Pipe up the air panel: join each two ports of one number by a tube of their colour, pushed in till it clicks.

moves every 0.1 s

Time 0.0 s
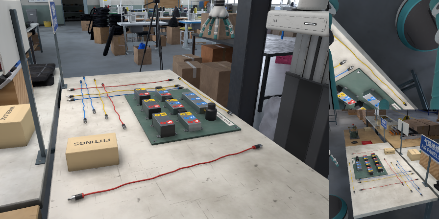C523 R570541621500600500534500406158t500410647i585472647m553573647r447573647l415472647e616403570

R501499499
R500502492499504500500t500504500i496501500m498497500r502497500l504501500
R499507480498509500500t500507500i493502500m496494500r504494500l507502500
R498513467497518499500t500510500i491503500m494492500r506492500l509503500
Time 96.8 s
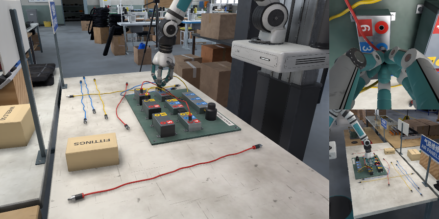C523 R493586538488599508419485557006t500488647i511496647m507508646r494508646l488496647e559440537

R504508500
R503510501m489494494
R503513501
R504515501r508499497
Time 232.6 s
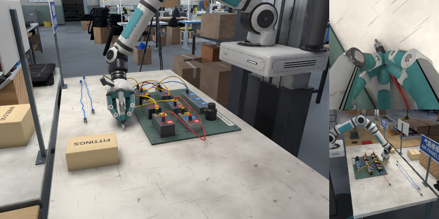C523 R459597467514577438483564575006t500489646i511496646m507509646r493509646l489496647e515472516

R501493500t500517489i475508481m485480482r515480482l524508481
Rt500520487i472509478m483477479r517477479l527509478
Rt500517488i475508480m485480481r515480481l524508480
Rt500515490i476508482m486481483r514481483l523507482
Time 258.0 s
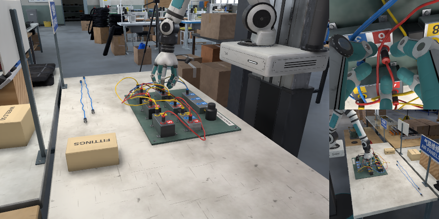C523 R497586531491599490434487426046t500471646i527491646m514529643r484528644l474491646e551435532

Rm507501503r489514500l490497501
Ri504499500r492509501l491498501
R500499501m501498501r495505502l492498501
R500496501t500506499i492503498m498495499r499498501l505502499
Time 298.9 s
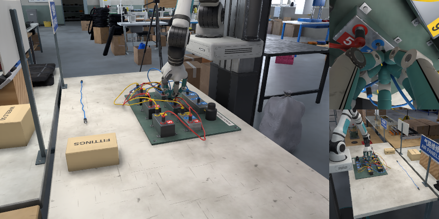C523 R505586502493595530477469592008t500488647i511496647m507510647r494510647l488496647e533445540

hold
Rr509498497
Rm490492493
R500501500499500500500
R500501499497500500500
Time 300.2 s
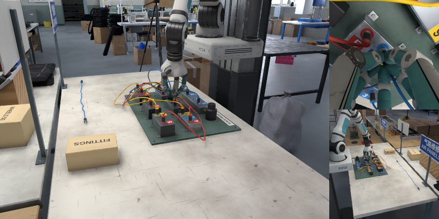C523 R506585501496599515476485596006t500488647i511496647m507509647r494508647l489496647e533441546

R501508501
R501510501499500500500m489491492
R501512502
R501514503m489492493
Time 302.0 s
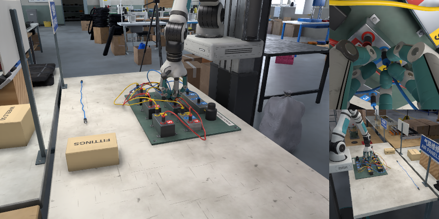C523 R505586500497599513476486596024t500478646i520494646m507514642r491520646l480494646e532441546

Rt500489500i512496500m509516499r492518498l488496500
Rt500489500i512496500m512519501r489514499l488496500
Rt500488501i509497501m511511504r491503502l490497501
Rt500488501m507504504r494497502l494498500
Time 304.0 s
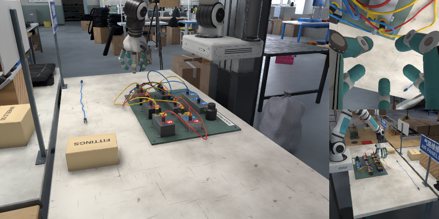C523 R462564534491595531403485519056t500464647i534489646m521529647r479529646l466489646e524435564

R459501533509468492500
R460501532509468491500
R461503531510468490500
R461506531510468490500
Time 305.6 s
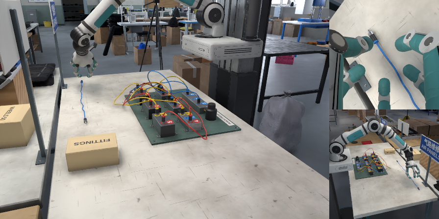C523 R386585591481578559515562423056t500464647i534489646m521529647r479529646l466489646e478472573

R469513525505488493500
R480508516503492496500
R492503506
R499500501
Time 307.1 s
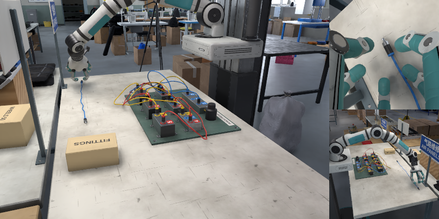C523 R378593600482577561523564427051t500467647i532490646m519527647r480528647l468489646e471486577

R499519509500502501500t500506500i496501500m497495500r503496500l504501500
R500514504t500505500i495501500m497495500r503496500l505502500
R501512501t500505498i495502498m496495498r504495498l505502498
R501507500500500500500t500517492i477508488m486481488r514480488l523508488
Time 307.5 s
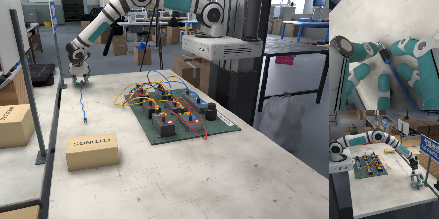C523 R377600602482577562521564426035t500474646i526492646m515520646r484520646l474492646e469491578

R502504500t500502500i499501500m499500500r501500501l501500500
R501502499t500502502i501500503m500501503r500502503l499500503
R501501498t500501504i503498506m502502506r498504506l497499506
R502501498t500508501i495501502m497497503r502498503l505501502
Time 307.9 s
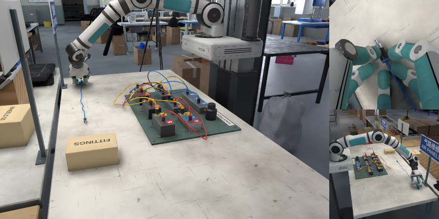C523 R378602601482577562521564426020t500480646i520494646m511513645r489514644l479494646e469493577

R502502498i490503500m495495502r504496502l510503500
R502503499t500505500i495502500m497499501r502499501l505502500
R502503499t500503500i495502500m497499501r503498501l505502500
Rt500512493i483506489m489488489r511488490l517506489
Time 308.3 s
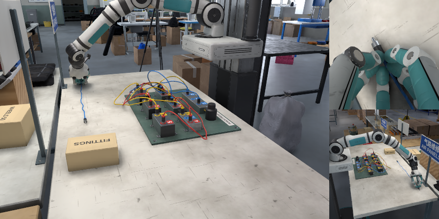C523 R378602600482577562521564426008t500488647i514495647m508508646r491508646l486495647e469493577

Rt500525483i466511472m479474473r521475474l534511472
Rt500528477i462513462m476469463r524470464l538513462
Rt500523482i468511470m480473471r520474472l532511470
R501498500t500496502i502500501m502503502r499503502l498500501
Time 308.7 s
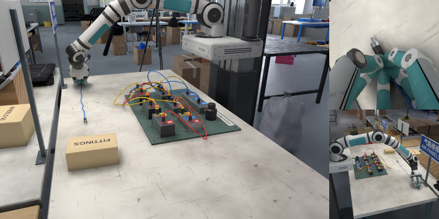C523 R378603600482576562521564426000t500493643i509497645m504506644r495506644l491497645e469493577

R501495500t500500501i496502498m498498499r502498499l504502498
R501492501t500501500
R501490501t500504498i492503495m495494496r504495496l508503495
R501487500t500499501i500500501m500501501r500501501l500500501
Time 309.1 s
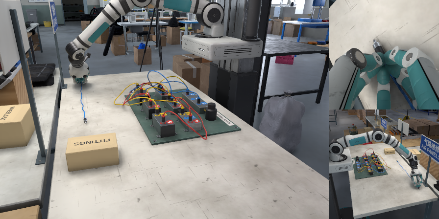C523 R378600600482577562521564426003t500491645i511496646m506508646r493508645l489496646e470491577

R501490500t500503498i493502496m496495496r504496497l507502496
Rt500512492i481506487m488485487r512485488l519506487
Rt500499501i499500500m500501501r500501501l501500500
Rt500502499i495502497m497497498r503497498l505502497
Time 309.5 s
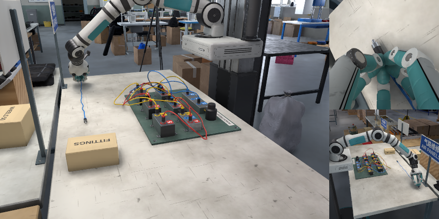C523 R378598600483577562521564426002t500491645i511496646m506507645r494507645l489496646e470489577

R501498501t500509495i484505490m491488491r509489491l516505490
R502494502t500499501i498501500m500501501r501500501l501501500
R502488502
R501482501
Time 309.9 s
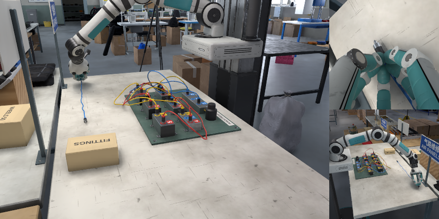C523 R378595601482577562521564426006t500490647i512496648m507509647r493510648l488496647e471487577

R501482501i498501499
R501490501m499500499
R501497501r502498498
hold
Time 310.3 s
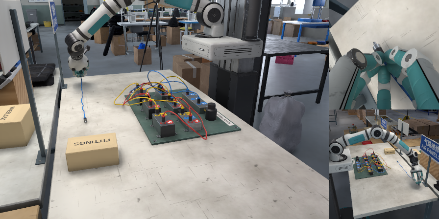C523 R378591601483577562521564426007t500489647i512496648m507509647r493510648l488496648e472484578

Rr502497498
Rm498499499r503497498
hold
hold
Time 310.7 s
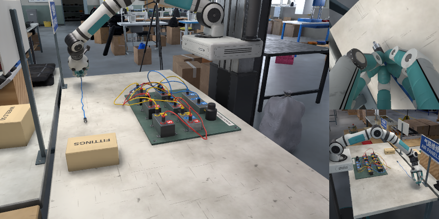C523 R378591601483577562521564426007t500489647i512496648m507509647r493510648l488496648e472484578

R501498501r503497497
Rr504496497
Rm498498499
hold
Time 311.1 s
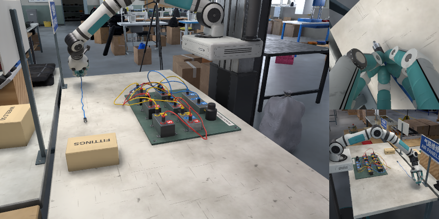C523 R378591601483577562521564426007t500489647i512496648m507509647r493510647l488496648e472484578

R501498500r504496497
R501489500499501501500m497499499
R501475501498503502500
R501459501497505504500
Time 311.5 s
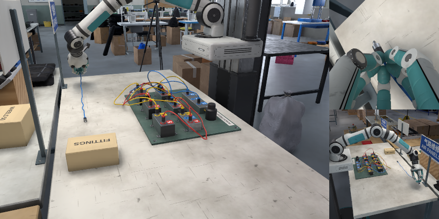C523 R378585601483577561518564425006t500489647i512496648m507509647r493509647l488496648e473480578

R502446501496506505500r505496497
R506441496496507506500
R512443490495508507500r505495497
R524456478494510508500
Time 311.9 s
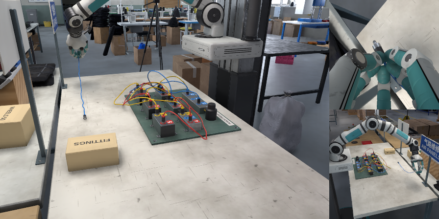C523 R381561599481580558504559420006t500489647i512496648m507509647r493509647l488496648e481464579

R535473466494511508500r505495496
R541487459494511508500m497499499l502501499
R543496457493511508500
R544499457492512508500r505496496
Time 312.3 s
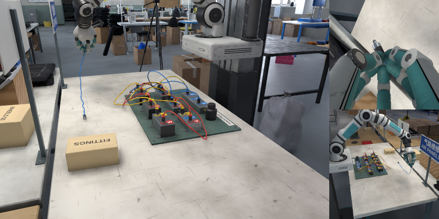C523 R398554582480583553483550415006t500489647i512496648m507508647r493509647l488496648e494450575

R544499457492513508500
R544500457491513509500m497500499r506496496
R544500457491514509500
R544499458491515508500
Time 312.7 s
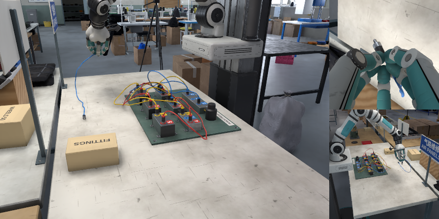C523 R418554562478586546460535415006t500489647i512496648m506508646r493509647l488496648e507441570

R543499457490515508500
R543500457490515508500
R543500458490515507500
R543499458490515507500
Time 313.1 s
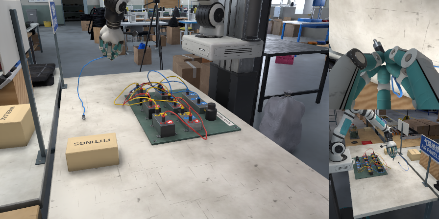C523 R437554543476589539438517423006t500489647i512496648m507508646r493509647l488496648e518436567

R544499457489516507500m496500499
R544499457489516507500
R543499458490516507500
R543499458490516506500m496501499
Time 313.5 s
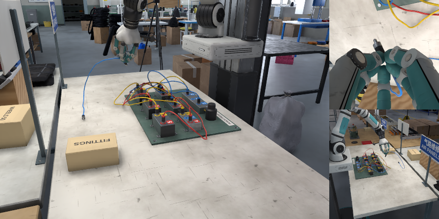C523 R457554524474592531420498440006t500489647i512496648m506508646r493509647l488496648e527434564

R543500457489516505500
R543500457489516505500r507495497
R543499457490515505500
R543499457490514504500
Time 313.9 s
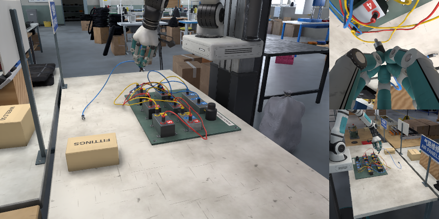C523 R476554504473593523409483462006t500489647i512496648m507508647r494509647l488496648e534433560

R543499457490514504500r506495496
R543499457490514504500
R544499457491514503500r505495496
R544500458491513502500m494501499
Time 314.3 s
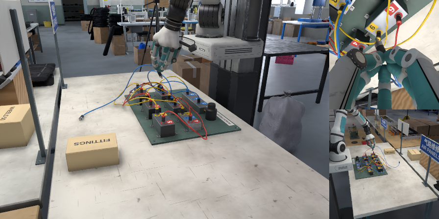C523 R496554485471594516405473485006t500489647i512496648m507508647r495509647l488496648e540435553

R543501458491512502500
R539513462492511502500
R533528467492511502500
R522543479493510501500
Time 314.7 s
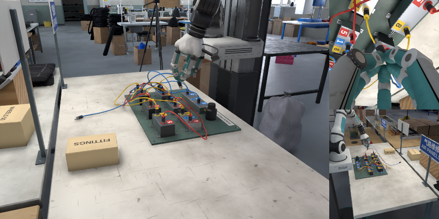C523 R513560468470595510405469506005t500489647i512496648m507508647r494509647l488496648e545440543

R510552491494508501500r505495495
R503546499495506501500m494501499
R500533502496504500500
R500517502
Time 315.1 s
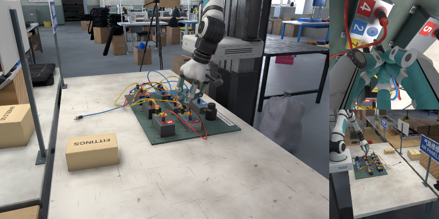C523 R516580465470595507407469518005t500489647i512496648m506508647r493509647l488496648e545448533

R500505501m495502499
hold
hold
hold
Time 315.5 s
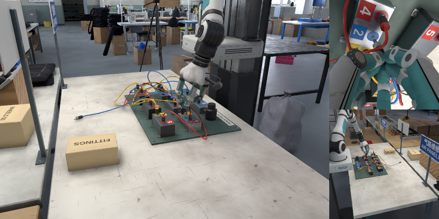C523 R516582465470595506407470518006t500489647i512496648m506508646r493509647l488496648e545449532

hold
R499499502m496502499
Rr507495496
hold
hold
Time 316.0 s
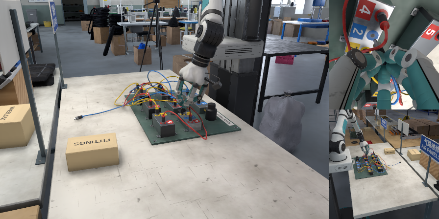C523 R516582465470595506407470518006t500489647i512496648m506509646r494509647l488496648e545449532

hold
R501503501r507495495
R502508502
R501507503
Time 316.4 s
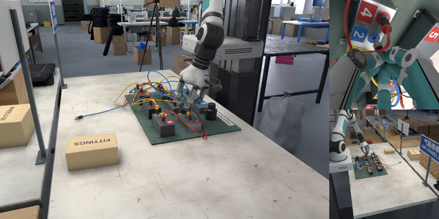C523 R516584465470595506407469518006t500489647i512496648m506509646r494509646l488496648e545450531

R499504503
R498502503r507494496
R498502503
R498503503
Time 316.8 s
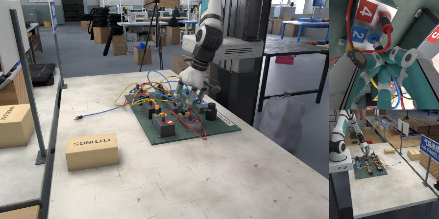C523 R515585466470595506407470518006t500489647i512496648m507509647r494509647l488496648e544450531

R499503503
R501503503
R502503502m494501499r506493495
R505502500
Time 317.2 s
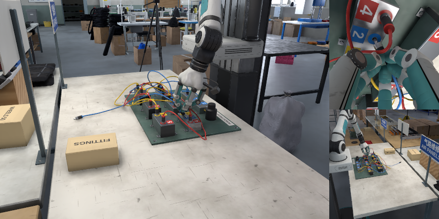C523 R515586467470595506407469518008t500489647i512496648m507510647r494511647l488496648e544451531

R507500499
R506500500m494499498r506491494
Rm494498498r506490494
hold
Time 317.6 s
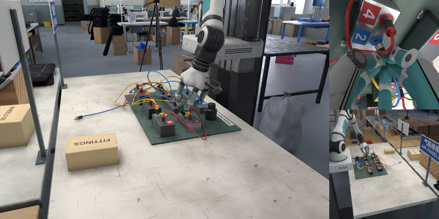C523 R516586466470595506407469518008t500489647i512496648m507511647r494511648l488497647e545450531

Rm494497498r506489493
Rr506489493
R503501501499500498500m494497497r506489493
R503500500499500496500r507489493
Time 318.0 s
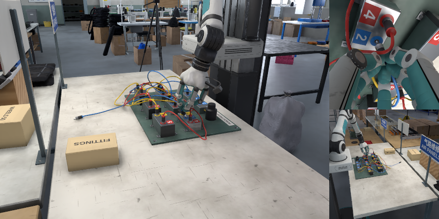C523 R517585466471596505406470518006t500489647i512496648m506509647r493510647l488496647e545450531

R503500501499500494500m495497497r507489493
R504501500499500493500r507490493
R504501500499500493500
R504500500498500493500
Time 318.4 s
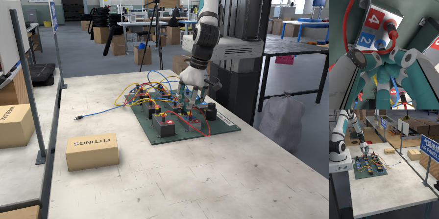C523 R518585465480598504404480519004t500489647i512496648m505508646r493507646l488495648e543449532

R503500500498500493500m496499499r507492494
R503501501499500494500
R502503501t500501499r508493495
R501506502i497501499m497501500r508494495
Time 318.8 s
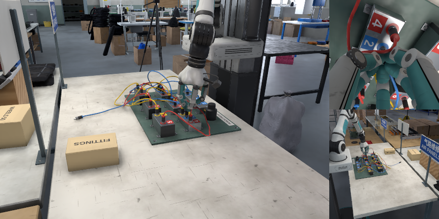C523 R519585465486599503403486519003t500489647i512496648m505506645r493506646l488495648e542449533

R501508503
R500509503i497502498m497502501r508495496
R500510503i496502498m498503501r508496496
R500511503t500501500m498504502
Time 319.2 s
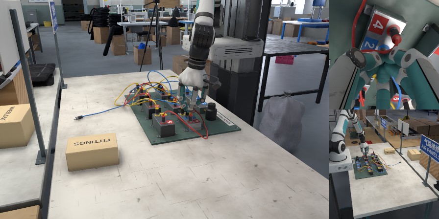C523 R519586465486599502403486519002t500489647i512496648m505506645r494506645l488495648e542449532

R500513504i496502498r507497497
R500514504i496503497m498505502r507498497
R500514504i495503497r507498498
Rm498506503r506499499
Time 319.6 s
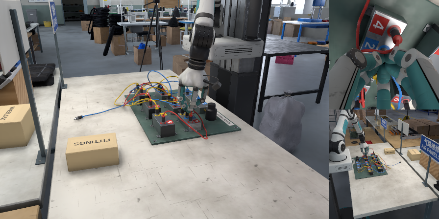C523 R519587465486599502403486519003t500489647i512496647m506507645r495506645l487495648e542450532

Ri495503497
Ri495503497
Rm498504502r505498498
Ri495502497
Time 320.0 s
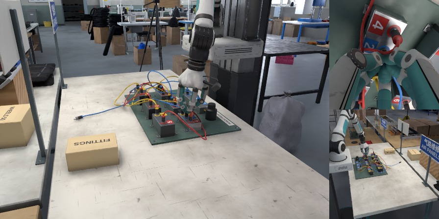C523 R519587465486599502403485519005t500489647i511497647m506509647r495508646l487496648e542450532

hold
R501506502
R501501502i495502497
R500497501r505497498
